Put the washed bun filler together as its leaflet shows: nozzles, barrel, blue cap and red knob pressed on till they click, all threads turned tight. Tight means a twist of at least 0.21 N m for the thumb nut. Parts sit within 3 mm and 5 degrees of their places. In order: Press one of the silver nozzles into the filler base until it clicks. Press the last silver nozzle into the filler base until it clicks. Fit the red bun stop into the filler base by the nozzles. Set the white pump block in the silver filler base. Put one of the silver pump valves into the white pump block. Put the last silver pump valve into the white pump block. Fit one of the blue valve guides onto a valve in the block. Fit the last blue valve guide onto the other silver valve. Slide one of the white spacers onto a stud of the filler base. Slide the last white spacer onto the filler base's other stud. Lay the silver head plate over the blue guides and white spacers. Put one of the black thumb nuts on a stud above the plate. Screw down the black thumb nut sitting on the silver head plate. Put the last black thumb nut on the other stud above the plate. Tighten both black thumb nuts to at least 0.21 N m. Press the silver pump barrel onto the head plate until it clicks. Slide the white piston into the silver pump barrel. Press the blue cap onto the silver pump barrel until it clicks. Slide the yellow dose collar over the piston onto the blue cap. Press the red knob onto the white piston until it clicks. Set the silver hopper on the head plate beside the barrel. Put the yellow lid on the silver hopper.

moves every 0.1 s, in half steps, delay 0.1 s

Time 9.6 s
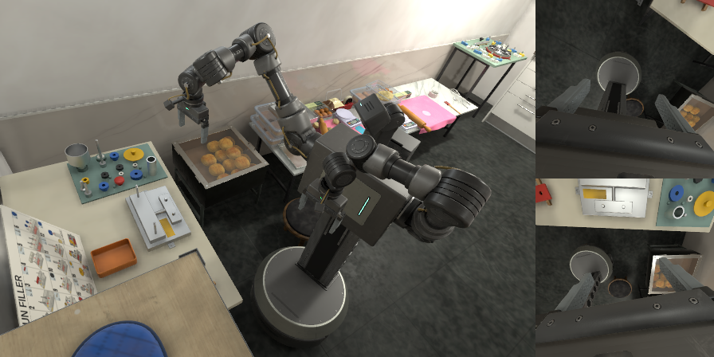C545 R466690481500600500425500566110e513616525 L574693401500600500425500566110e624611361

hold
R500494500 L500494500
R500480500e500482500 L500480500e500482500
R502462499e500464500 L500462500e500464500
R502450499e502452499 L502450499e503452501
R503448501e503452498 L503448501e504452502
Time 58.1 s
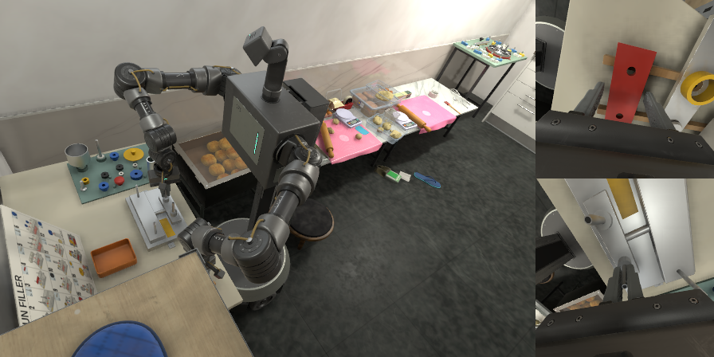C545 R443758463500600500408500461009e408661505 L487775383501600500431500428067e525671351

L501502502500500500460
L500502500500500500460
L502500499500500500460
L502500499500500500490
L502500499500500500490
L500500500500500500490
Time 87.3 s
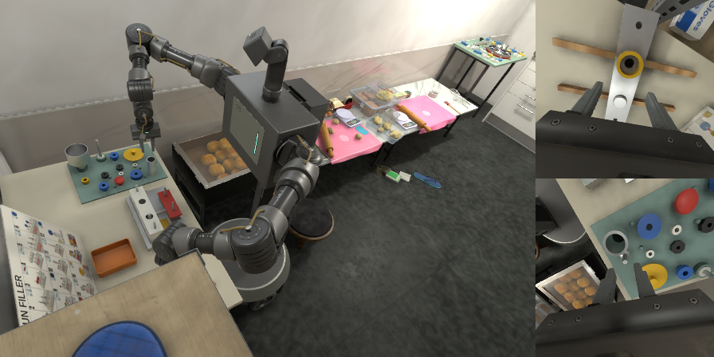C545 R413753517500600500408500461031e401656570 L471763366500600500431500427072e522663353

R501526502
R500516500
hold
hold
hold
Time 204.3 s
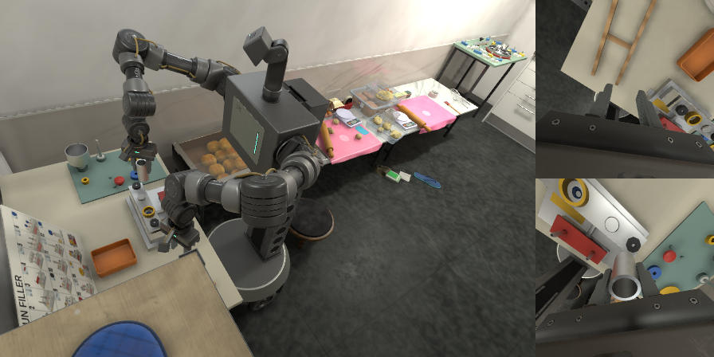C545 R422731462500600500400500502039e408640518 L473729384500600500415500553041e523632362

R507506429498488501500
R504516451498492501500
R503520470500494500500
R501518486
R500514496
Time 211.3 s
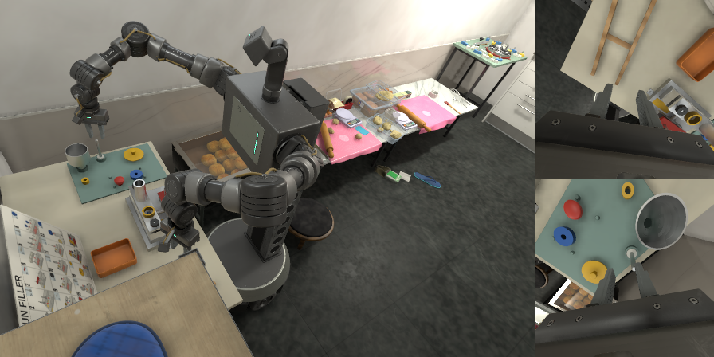C545 R361741518501600500400501495034e400650560 L472729384500600500415500553041e523632362

R489512509501500502497
R497506502
hold
hold
R501500502
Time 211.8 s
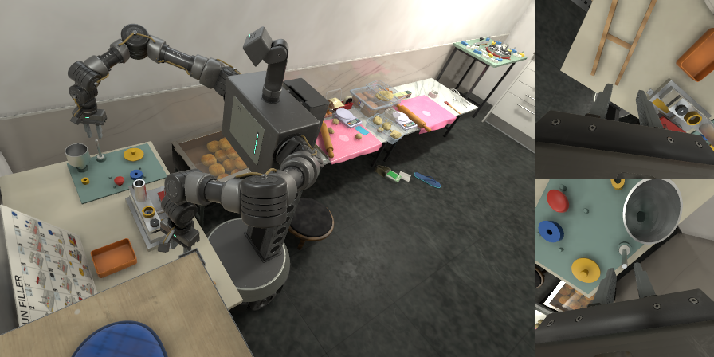C545 R359743519500600500400500495031e400651560 L473729384500600500415500553041e523632362

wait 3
R500504500
R500510500
R500518500
R502526499
R502534499e494534506
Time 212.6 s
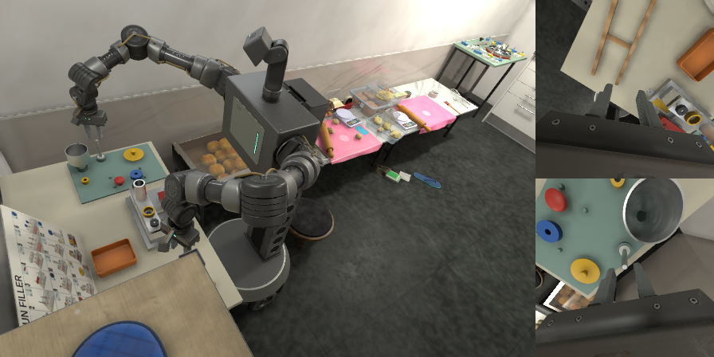C545 R359746519500600500400500495031e399653560 L473729384500600500415500553041e523632362

R500538500
R499538503
R500530500
R502520499
R501512497
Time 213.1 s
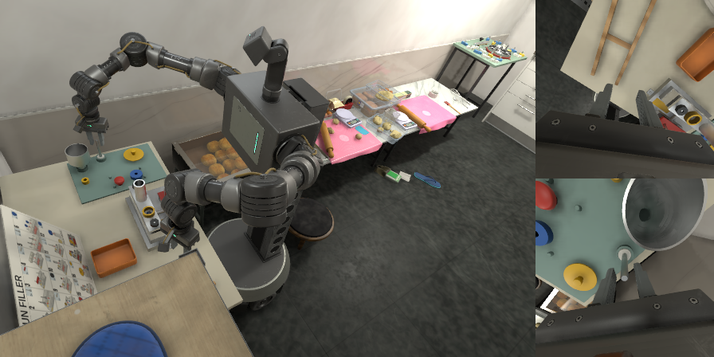C545 R359754519500600500400500495031e398660560 L472729384500600500415500553041e523632362

hold
R500502500
hold
R500500500500500500469
R500500500
hold
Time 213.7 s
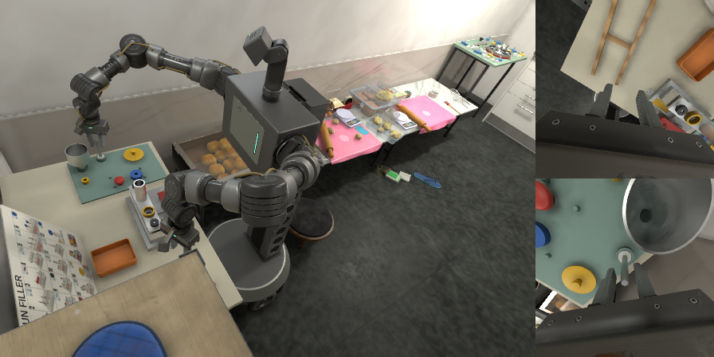C545 R359755519500600500400500495031e398661559 L473729384500600500415500553041e523632362

hold
hold
hold
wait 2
R500492500
R500482500
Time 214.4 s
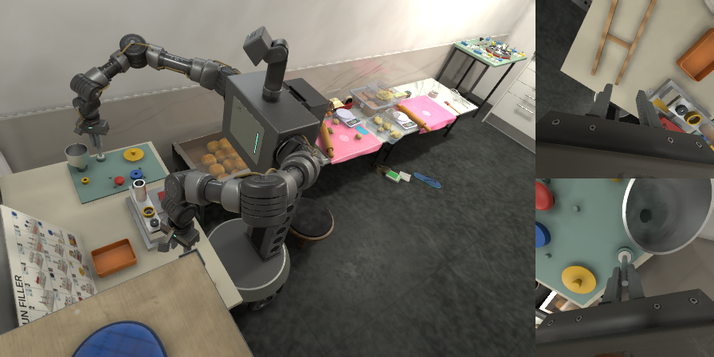C545 R359755519500600500400500495011e398660559 L473729384500600500415500553041e523632362

R502466499
R507454496
R515440486
R524434474
R537434460e508456490
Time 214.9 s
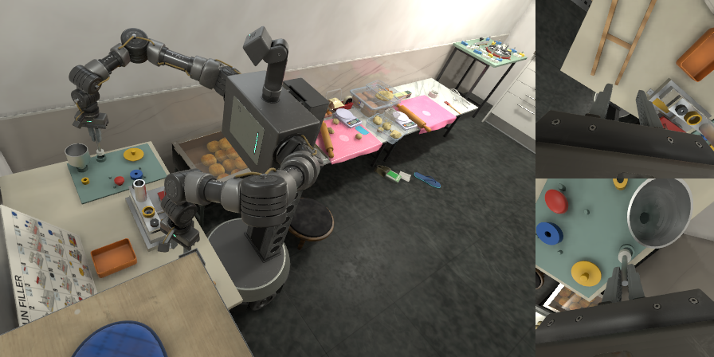C545 R362743516500600500400500495011e399654561 L472729384500600500415500553041e523632362

R548440448e508456482
R558446438e506462475
R565452429e509456464
R567456425e511456459
R571456423e511460456
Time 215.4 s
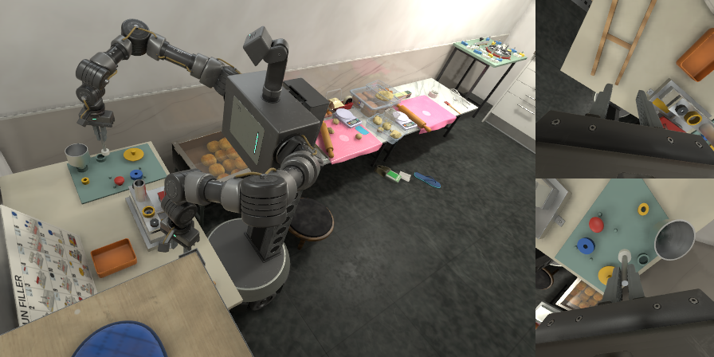C545 R377729500500600500400500495011e402642553 L473730384500600500415500553041e523632362

R571454423e514458450
R570456426e519452445
R570454426e520454444
R570456426e520464444
R569456424e527460440
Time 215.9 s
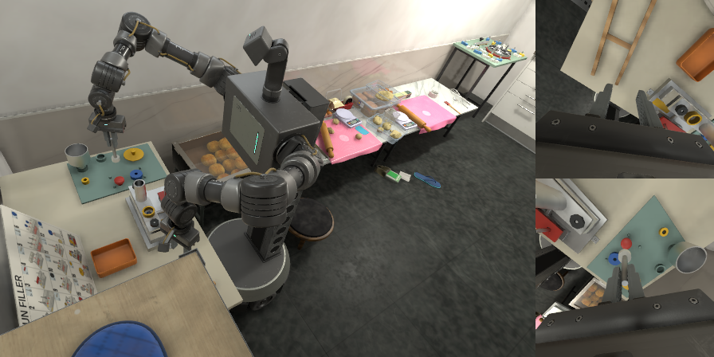C545 R396717479500600500400500495011e406632539 L473730384500600500415500553041e523632362

R569456424e535452437
R570456426e537456436
R570456426e535468437
R567458428e535474437
R563464430e534478440
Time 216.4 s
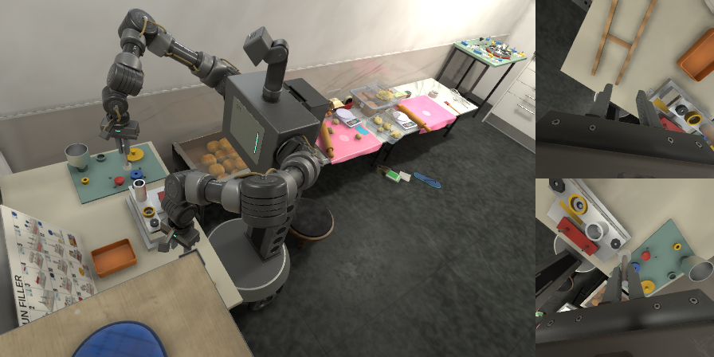C545 R414706460500600500400500495011e415622523 L473729384500600500415500553041e523632362

R556480441e528488446
R546494452e522496455
R532506467
R520512479
R508516490
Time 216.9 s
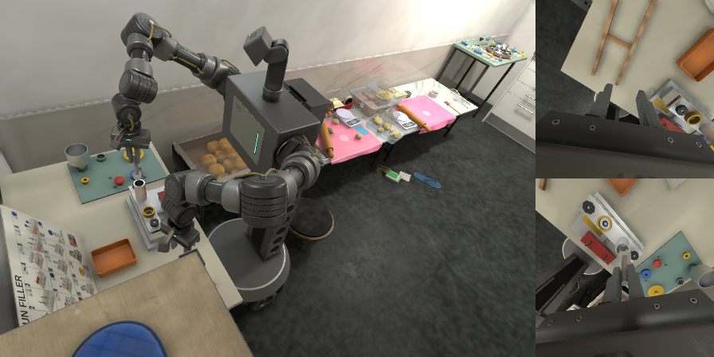C545 R423706451500600500400500495011e420621512 L473729384500600500415500553041e523632362

R502514496
R500508500
hold
hold
hold
R498502501
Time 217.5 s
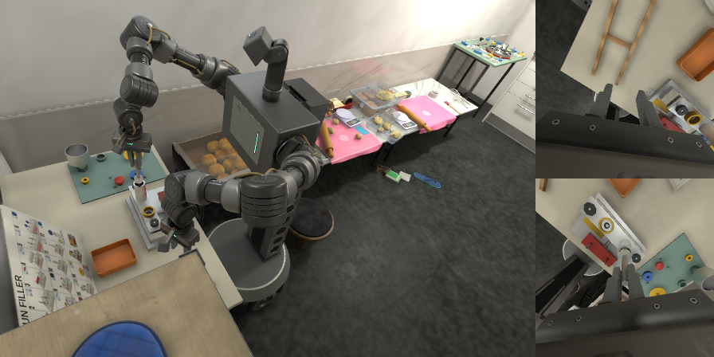C545 R423708450500600500400500495011e420623511 L473729384500600500415500553041e523632362

R498508501
R501514502
R501520502
R501528502
R500536500
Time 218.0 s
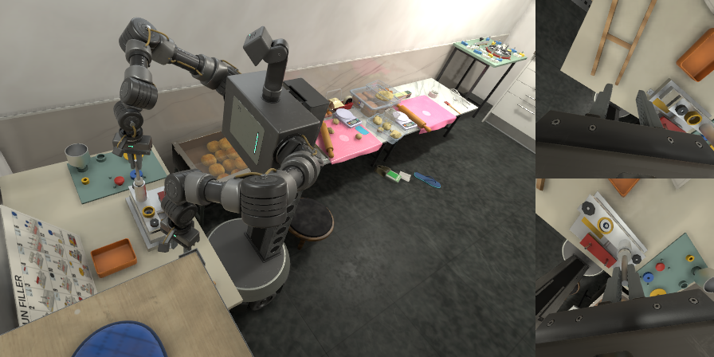C545 R423713451500600500400500495011e418625510 L473729384500600500415500553041e523632362

R500542500
R500548500
R501550502
R501548502
R500544500
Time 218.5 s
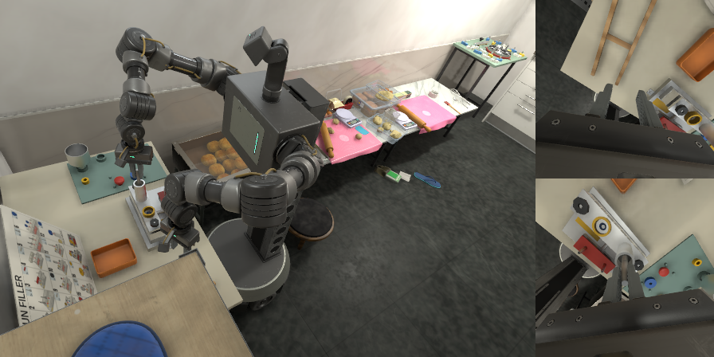C545 R423725451500600500400500495011e415633508 L473729384500600500415500553041e523632362

R500536500e496518493
R500524500
R500510500
hold
R501500502
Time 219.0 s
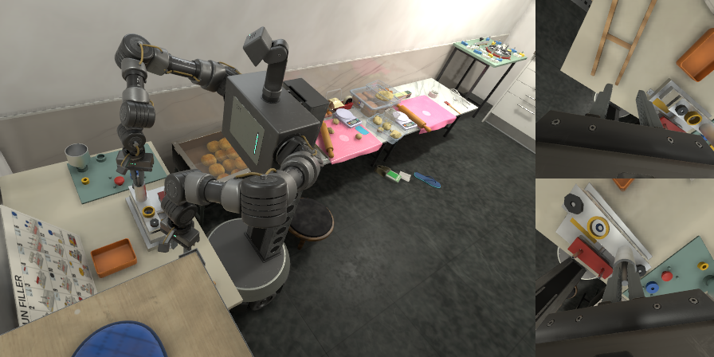C545 R423730451500600500400500495011e414636507 L473729384500600500415500553041e523632362

hold
hold
R500500500
hold
R500502500500500500520
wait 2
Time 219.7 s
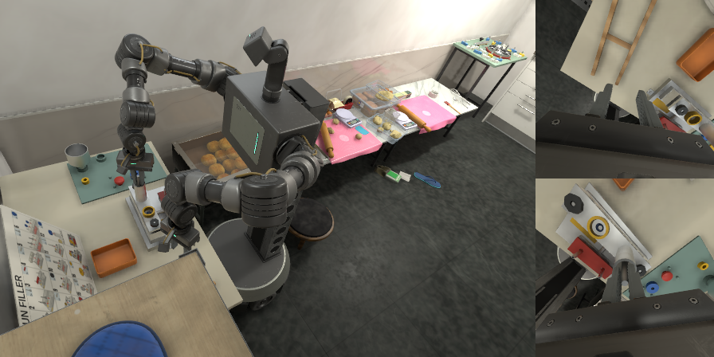C545 R423730451500600500400500495031e414636507 L473729384500600500415500553041e523632362

hold
R500496500
R500490500
R501484502
R499476503
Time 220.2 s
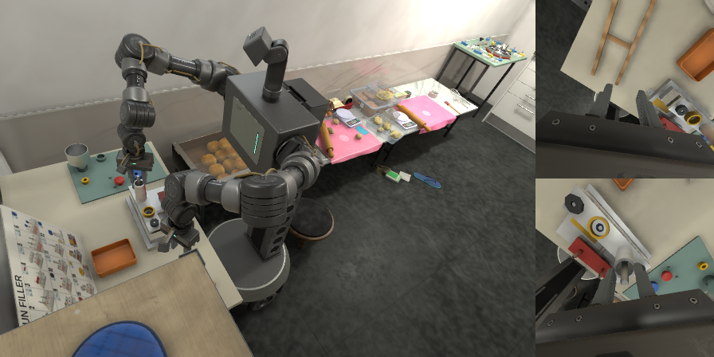C545 R423728451500600500400500495031e415635507 L473729384500600500415500553041e523632362

R497474511500496500503
R492482521500490500500
R485502537500484500505
R476524554500478500500
R472546570500472500506
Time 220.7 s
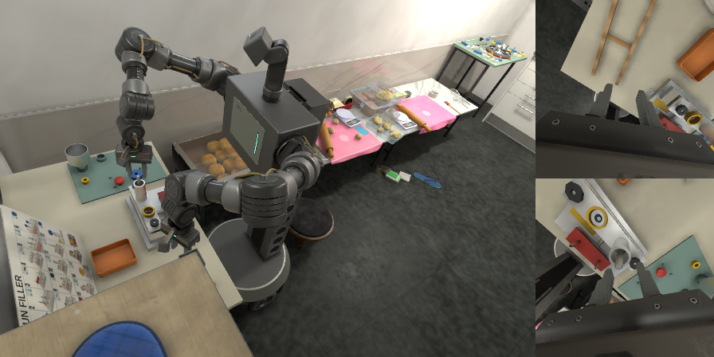C545 R420727458500600500401500484039e412634515 L473729384500600500415500553041e523632362

R468562579500468500500e464528561
R467572585500466500506e464534565
R465572586500466500500e467538566
R465574586500466500506e471540566
R465574586500464500500e472548570
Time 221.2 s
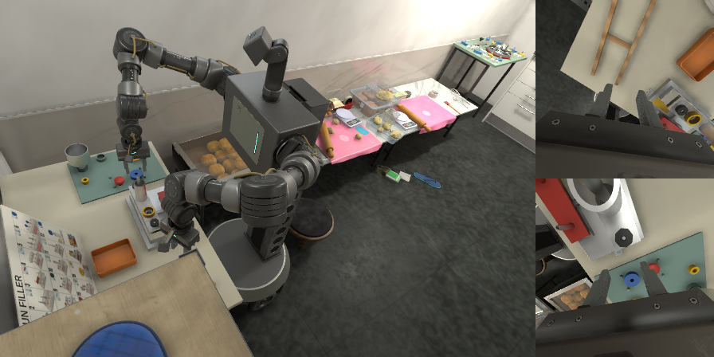C545 R410746481500600500412500453057e403643531 L473730384500600500415500553041e523632362

R468574584500466500505e473560572
R469570577500468500500e476572573
R473566565500474500503e481572567
R478556550500480500500e488564554
R487540533501486502500e494546536
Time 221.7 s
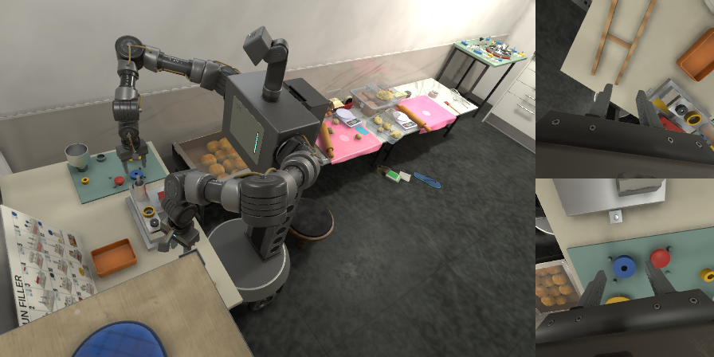C545 R404763498501600500425500434065e398660548 L472729384500600500415500553041e523632362

R494526517
R499516505500498500500
hold
R500502500500500500500
hold
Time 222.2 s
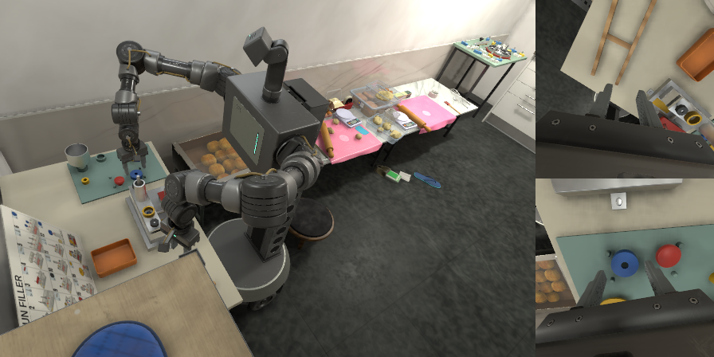C545 R403766499500600500427500432065e397664550 L473729384500600500415500553041e523632362

hold
R500504500
R500508500
R500518500
R500526500
R500530500
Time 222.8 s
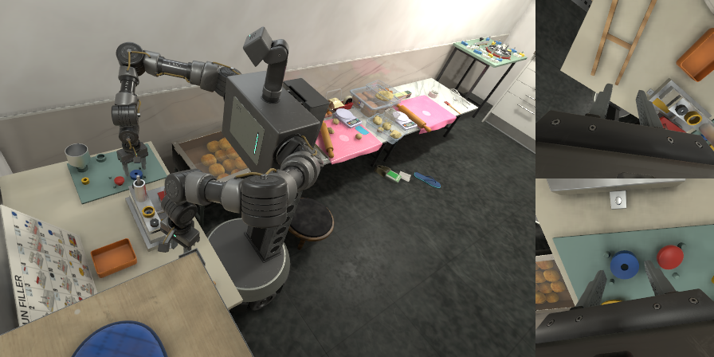C545 R403770499500600500427500432065e397666550 L473729384500600500415500553041e523632362

R500528500
R501522502
R500514500
R500508500
hold
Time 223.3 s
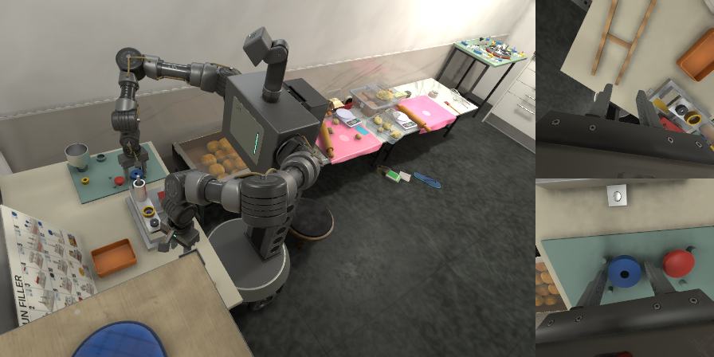C545 R403774499500600500427500432065e397670549 L473729384500600500415500553041e523632362

hold
R500498500500500500460
R500498500500500500460
R500500500500500500460
R500500500500500500460
R500500500500500500490
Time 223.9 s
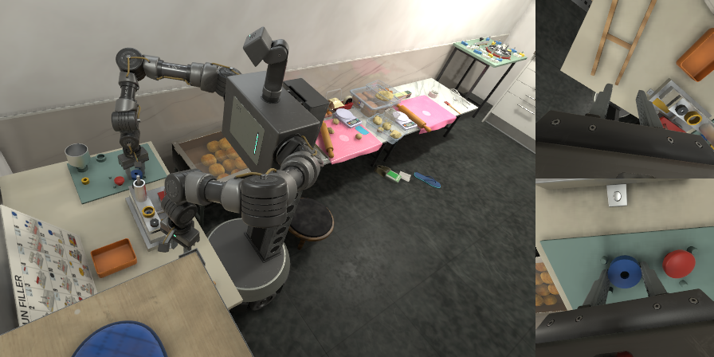C545 R403774499500600500427500432050e397670549 L473729384500600500415500553041e523632362

R500500500500500500490
R500500500500500500490
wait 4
R500496500
R500490500
R500478500
R500468500
R501456502
R501446502e504456507
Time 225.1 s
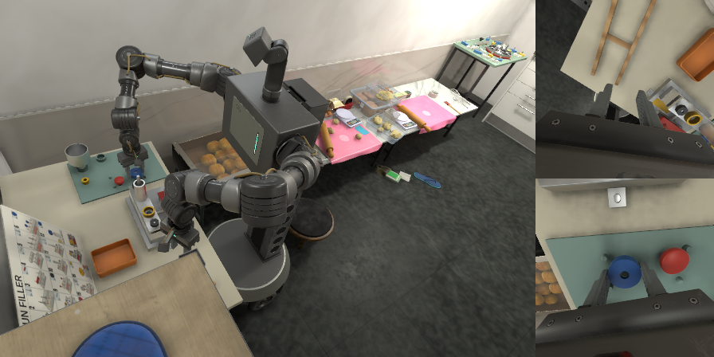C545 R403768499500600500427500432050e397666550 L473729384500600500415500553041e523632362

R502442499
R501438497
R503436494
R507438484
R514438469
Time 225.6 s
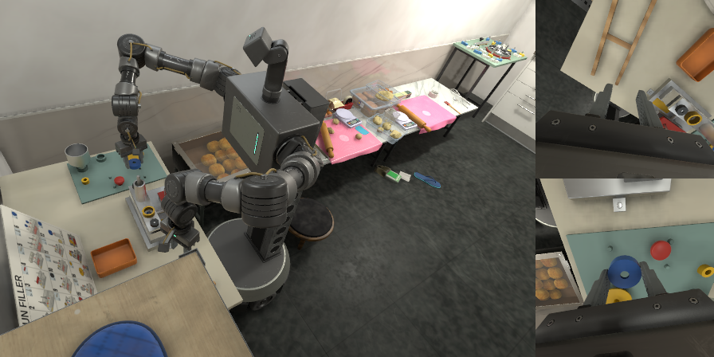C545 R403754498500600500427500432050e399655551 L473729384500600500415500553041e523632362

R519434454
R526432438
R531432426
R533430418e521448425
R535430417e527446424
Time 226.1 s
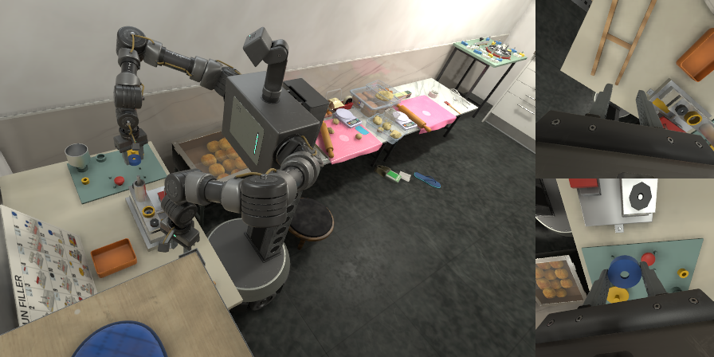C545 R410735482500600500427500432050e402643538 L473729384500600500415500553041e523632362

R535430414
R536432416e540446425
R535434417e547438426
R534440420e546448433
R529454432
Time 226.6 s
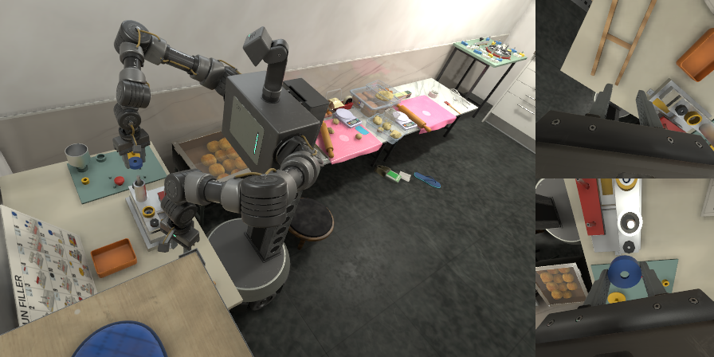C545 R418719463500600500427500432050e412629519 L473729384500600500415500553041e523631362

R525474444
R516492460
R508506474
R505512488
R501514497
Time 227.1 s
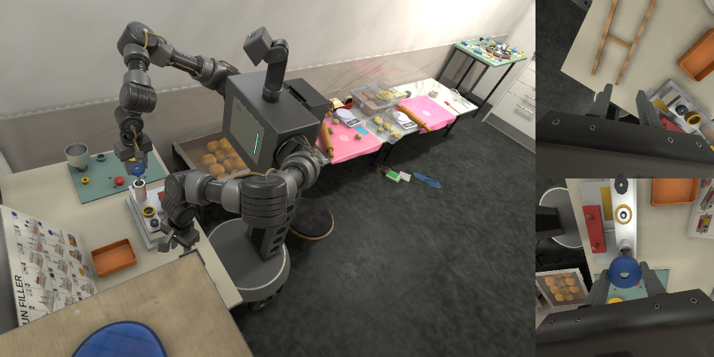C545 R423715451500600500427500432050e417628510 L473729384500600500415500553041e523632362

R501510502
hold
R500500500
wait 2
R500502500
R500508500
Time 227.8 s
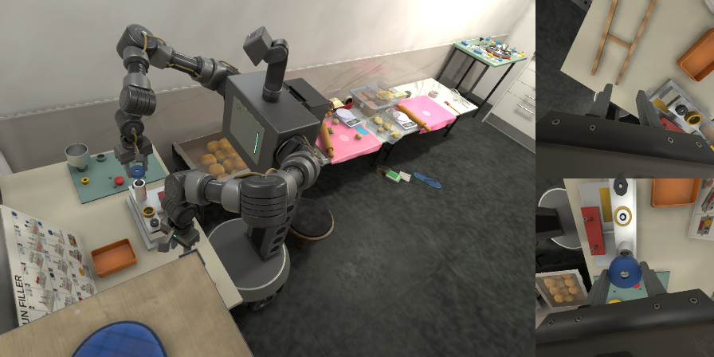C545 R423717451500600500427500432050e416629510 L473729384500600500415500553041e523632362

R500514500
R500518500
R502522499
R502526499
R500530500
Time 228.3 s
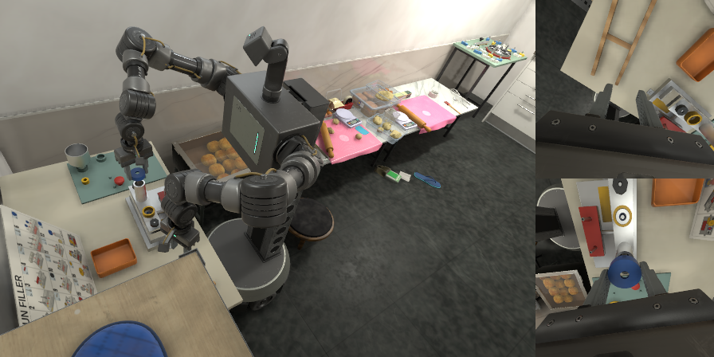C545 R423722451500600500427500432050e415633509 L473729384500600500415500553041e523632362

R500532500
R501532502
R501530502
R500528500
R500526500e499510494
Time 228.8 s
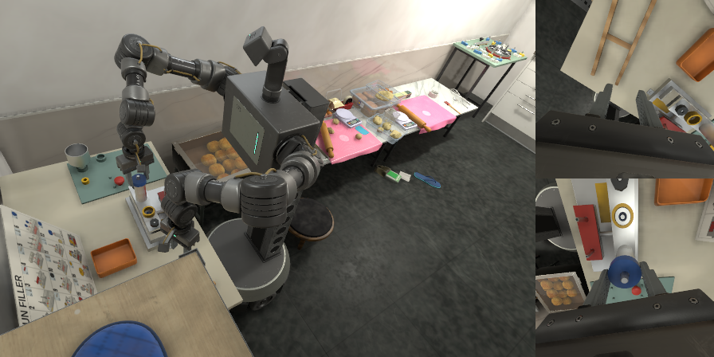C545 R423730451500600500427500432050e413638507 L473729384500600500415500553041e523632362

R500516500
R500508500
hold
hold
hold
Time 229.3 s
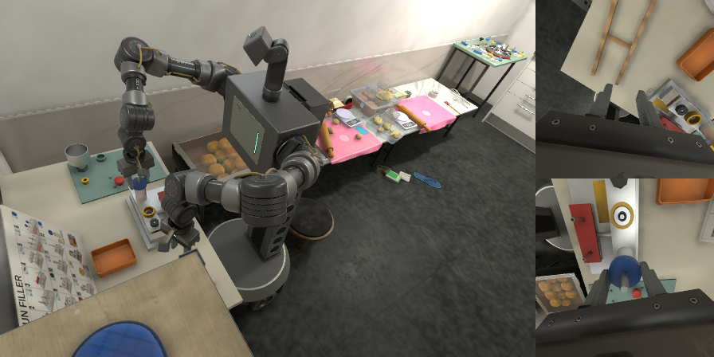C545 R423732451500600500427500432050e413639507 L473729384500600500415500553041e523632362

R500508500
R500512500
R500516500
R500520500
R500518500
hold
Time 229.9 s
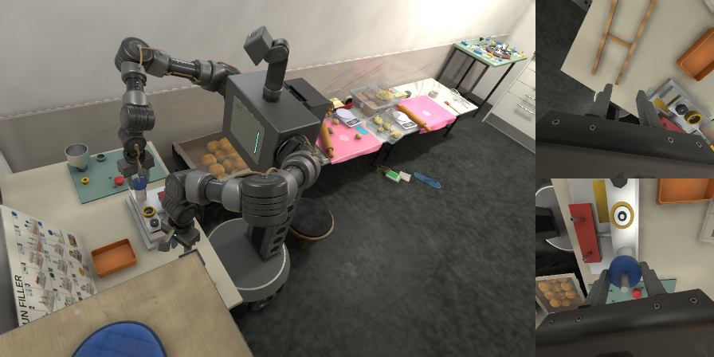C545 R423733451500600500427500432050e413639506 L473729385500600500415500553041e523632362

hold
R500512500
R500506500500500500515
R500504500
hold
hold
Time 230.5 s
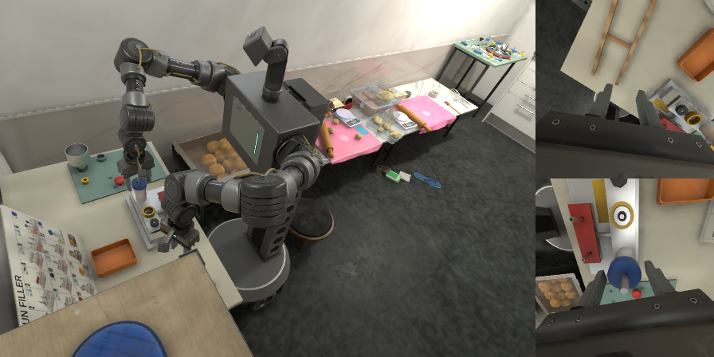C545 R423733450500600500427500432065e413639506 L472730384500600500415500553041e523632362

hold
R501494502
R500490500
R500480500
R500470500
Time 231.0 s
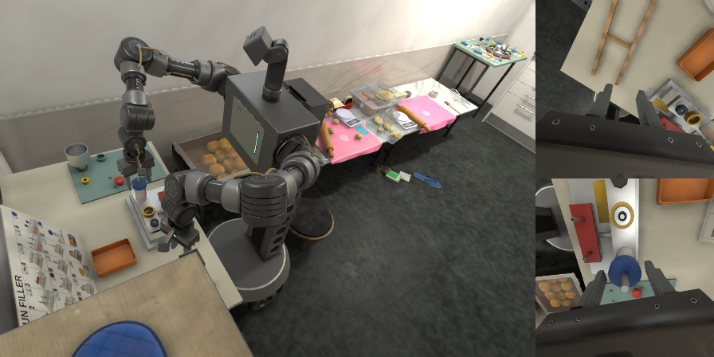C545 R423731451500600500427500432065e413638507 L472729384500600500415500553041e523632362

R498458501
R495456503
R482466508500504500500
R470484516500508500497
R451506524500510500500
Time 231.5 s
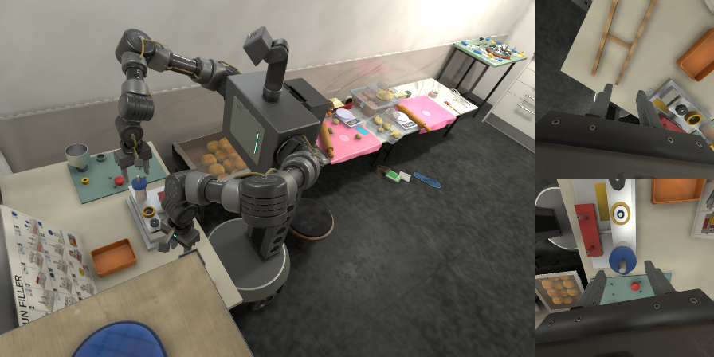C545 R420723452500600500425500434065e414633511 L473729384500600500415500553041e523632362

R437524530500514500500
R424542536500516500496
R417550540500518500496e474532531
R413556542500520500500
R413556542500520500500
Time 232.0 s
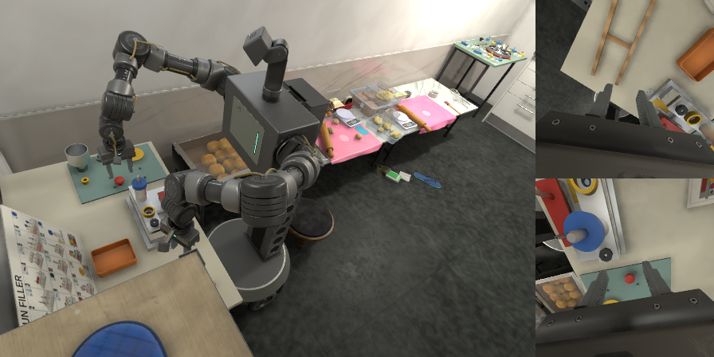C545 R401733461500600500416500446058e407641518 L473729384500600500415500553041e523632362

R413556542500520500500
R413556542501520502495
R413558542499520503500
R413556542499520503500
R413556542498520501500
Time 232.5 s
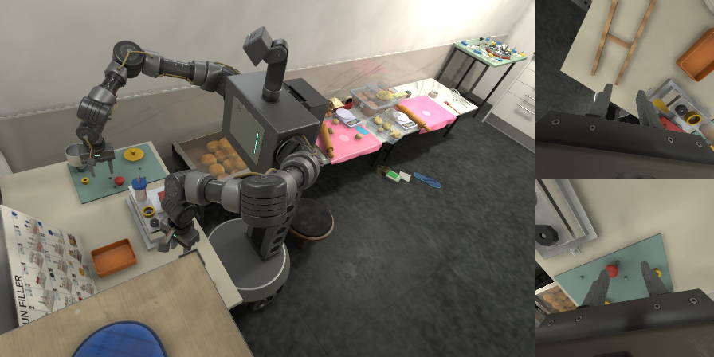C545 R378748472500600500408500461053e402653523 L473729384500600500415500553041e523632362

R415556541500518500497
R422556537500516500500e493562492
R428554531501516502500e495570484
R445548525499514503500e500562484
R462540518499508503500e504544484 Le500500500
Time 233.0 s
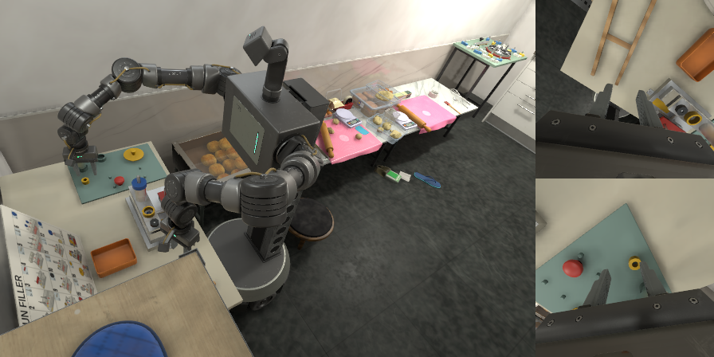C545 R359761481501600500403501475050e401669521 L472729384500600500415500553041e523631362

R477528509501504502500
R491520505501502502500
R496502498
hold
hold
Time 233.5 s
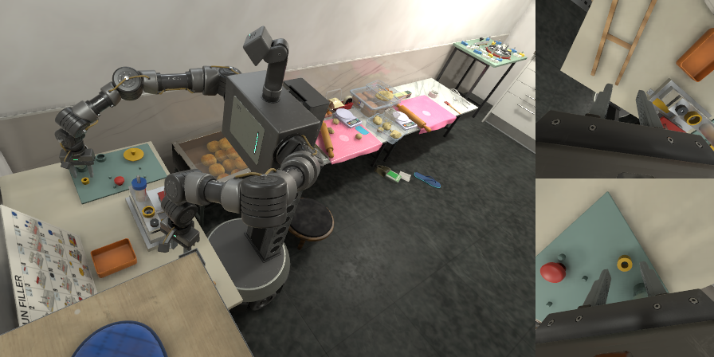C545 R356766482500600500403500477050e402673519 L473729384500600500415500553041e523631362

R500500500
hold
R500504500
R500510500
R500520500
R500526500
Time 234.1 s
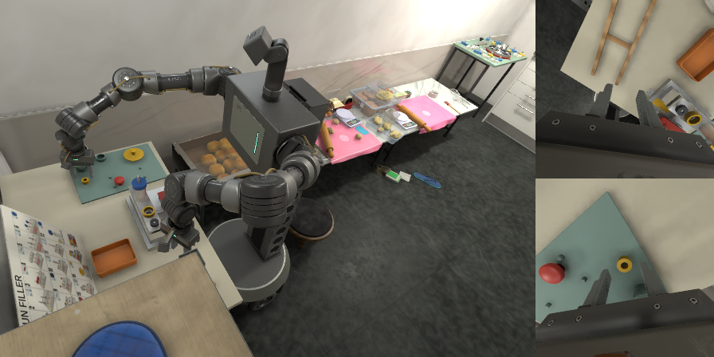C545 R356767482500600500403500477050e402674519 L473729384500600500415500553041e523631362

R500530500
R500528500
R501522502
R500514500e502520496
hold
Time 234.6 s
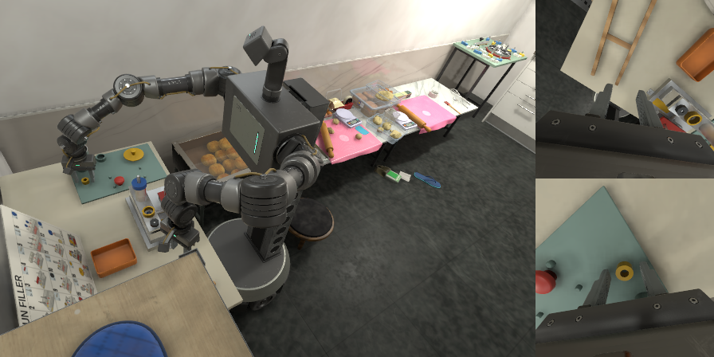C545 R356774482500600500403500477050e403680517 L473729384500600500415500553041e523632362

hold
R500498500
R500500500500500500460
R500500500500500500460
R500500500500500500460
